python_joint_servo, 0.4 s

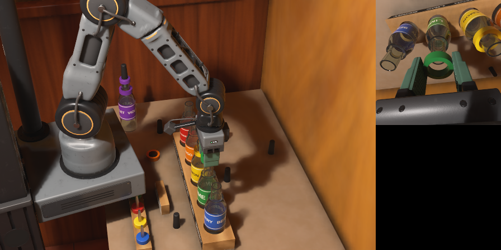R joints 25 10 134 0 36 -14, 346 -134 221, 0 0 -100, 18 98 0, 42. Torso joints 554. Base. Camera -97 -1098 1178, 29 72 -63, 93 -37 0
arm.servo_j([0.439, 0.170, 2.345, -0.001, 0.622, -0.253])
arm.gripper.move(0.042)
torso.move(0.554)
base.move(0.000, 0.000, 0.000)

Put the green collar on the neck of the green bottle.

arm.servo_j([0.439, 0.256, 2.357, 0.000, 0.526, -0.254])
arm.gripper.move(0.037)
